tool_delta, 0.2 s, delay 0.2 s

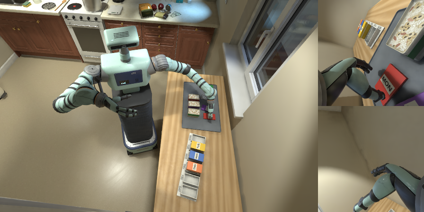R -102 584 395, 92 24 30, 34 -16 -93, 81, tips 13 -10 103, 18 89 104, 3 90 105. L 460 1216 724, 29 96 -3, 11 0 99, 63, tips 12 -1 104, 18 -77 105, 4 -77 105. Base. Camera 1279, 2 83 55, 100 -2 0

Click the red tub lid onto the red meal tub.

R499501500 L502512523499500500501t499500500i500500500m500500499 B500500500
